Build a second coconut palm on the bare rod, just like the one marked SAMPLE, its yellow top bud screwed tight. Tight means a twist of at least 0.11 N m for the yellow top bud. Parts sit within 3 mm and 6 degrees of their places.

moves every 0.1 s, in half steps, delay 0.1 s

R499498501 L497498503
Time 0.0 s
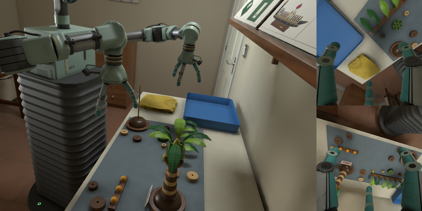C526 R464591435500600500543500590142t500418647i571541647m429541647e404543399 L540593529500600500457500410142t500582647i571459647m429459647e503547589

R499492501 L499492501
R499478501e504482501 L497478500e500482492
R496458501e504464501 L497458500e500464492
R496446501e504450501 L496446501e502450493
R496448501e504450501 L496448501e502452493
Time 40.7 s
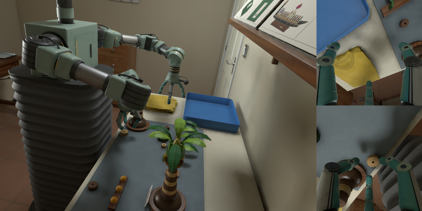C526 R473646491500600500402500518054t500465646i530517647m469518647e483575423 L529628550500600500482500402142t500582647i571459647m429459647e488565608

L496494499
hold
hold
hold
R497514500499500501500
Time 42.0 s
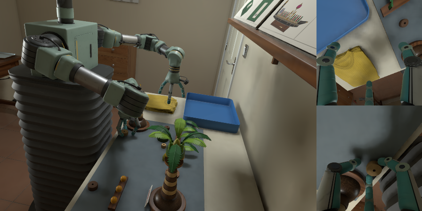C526 R473656491499600500402499518043t500472647i527516647m474515647e481582424 L528627550500600500482500402142t500582647i571459647m429459647e488564608

Ri497499499m503499499
Rt500501499i495498498m506497498
hold
Rm505498498
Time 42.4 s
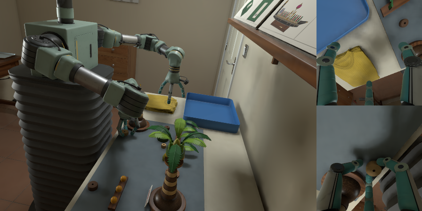C526 R473656491499600500402499518038t500475646i526514647m475513647e481582424 L528627550500600500482500402142t500582647i571459647m429459647e488564608

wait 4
R497498497
hold
hold
R499498499
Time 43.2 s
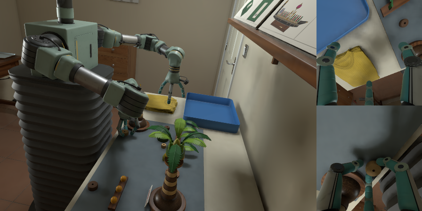C526 R473656491499600500402499518038t500476646i526513646m476512646e481582423 L528627550500600500482500402142t500582647i571459647m429459647e488564608

hold
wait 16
R499476499
R497450500
R500414506
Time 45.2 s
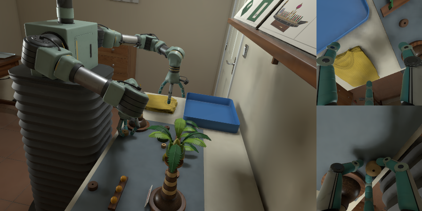C526 R473656491499600500402499518038t500476646i526513646m476512646e481581423 L528627550500600500482500402142t500582647i571459647m429459647e488564608

R501390513
R504370521
R505360526
R505356528
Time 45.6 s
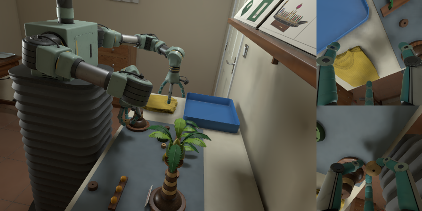C526 R474638493500600500402500518038t500476646i526513646m476512646e485570425 L528627550500600500482500402142t500582647i571459647m429459647e488564608

R507356530
R509360535
R512364541
R516380551
